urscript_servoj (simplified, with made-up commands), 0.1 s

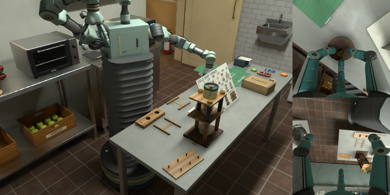R joints -30 134 68 100 -97 136 91, 364 -267 607, 0 0 -100, 0 100 0, 142, tips 0 -82 147, 71 41 147, -71 41 147. L joints 129 131 -135 86 -141 91 -45, 91 672 39, 0 0 -100, 97 25 0, 34, tips 0 25 147, 21 -12 147, -23 -13 146. Torso joints 487. Base. Camera 1613 -507 1001, -80 33 -51, 38 92 -1
right: servoj([-0.5167, 2.3358, 1.1887, 1.7435, -1.6947, 2.3675, 1.5952])
right: rq_move(0)
right: set_thumb([0.000, -0.082, 0.147])
right: set_index([0.071, 0.041, 0.147])
right: set_middle([-0.071, 0.041, 0.147])
left: servoj([2.2507, 2.2903, -2.3490, 1.5035, -2.4653, 1.5882, -0.7777])
left: rq_move(193)
left: set_thumb([0.000, 0.025, 0.147])
left: set_index([0.021, -0.012, 0.147])
left: set_middle([-0.023, -0.013, 0.146])
set_torso([0.487])
set_base([0.000, 0.000, 0.0000])

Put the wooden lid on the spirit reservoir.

left: servoj([2.2714, 2.2952, -2.3708, 1.4840, -2.4690, 1.5701, -0.7796])
left: rq_move(209)
left: set_thumb([0.000, 0.020, 0.147])
left: set_index([0.017, -0.009, 0.147])
left: set_middle([-0.019, -0.011, 0.146])
set_base([0.000, 0.000, -0.0001])
